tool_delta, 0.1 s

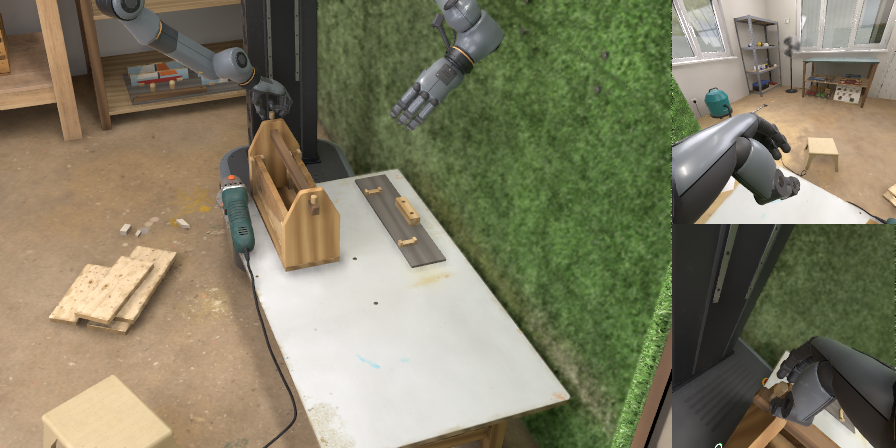R -168 1156 2108, 3 100 6, 90 -5 43, 31, tips 17 24 124, 26 69 125, 6 75 124, -13 40 64. L 153 845 1561, -54 83 17, 38 6 92, 36, tips 17 -20 124, 26 -73 125, 6 -73 125, -15 -74 121. Base. Camera 1711, 1 59 81, 100 -1 0

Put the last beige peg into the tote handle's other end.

R500500500500500500498t500500500i500501500m500495501r500500502 L500500500500500500501t500500500i500501500m500500500r500500500 B500500500
